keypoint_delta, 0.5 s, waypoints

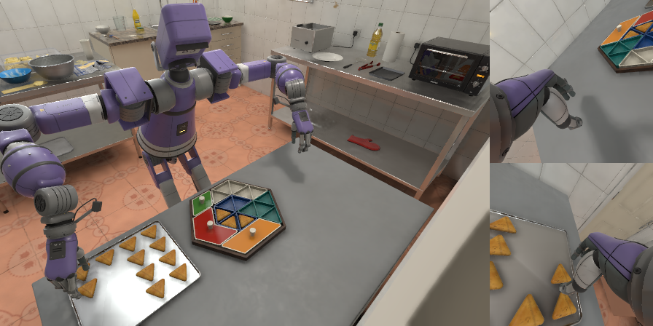R -411 664 341, 0 100 0, 20 0 -98, 40, tips 15 9 125, 15 85 125, 6 44 74, -10 40 66. L 226 594 877, 0 100 0, -35 0 93, 50, tips 15 -15 125, 24 -79 126, 7 -79 125, -10 -40 66. Base. Camera 1602, 1 62 79, 100 -2 0

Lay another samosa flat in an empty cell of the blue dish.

R514540504498500503500500495t500500500i500500500m500500500r500500500 L500500500501500496498500504t500500500i500500500m500500500r500500500 B500500500
